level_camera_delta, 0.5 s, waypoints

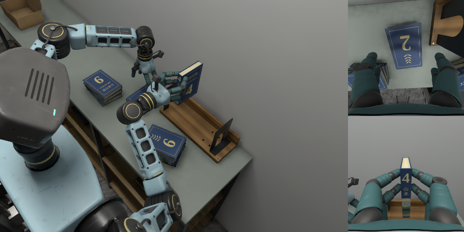R 67 647 671, 72 0 69, 69 0 -72, 15, tips 19 -16 130, 19 16 130, -19 16 130, -19 -16 130. L -67 822 835, 0 100 -1, 63 0 -77, 112, tips 19 66 131, 19 -66 131, -19 -66 131, -19 66 131. Base. Camera 1748, 5 78 62, 100 -7 0

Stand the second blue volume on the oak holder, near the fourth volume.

R506606506501501499485t500511495i500481491m500480491r500519491 L523561523501481500500i500500500m500500500r500499500 B500500500
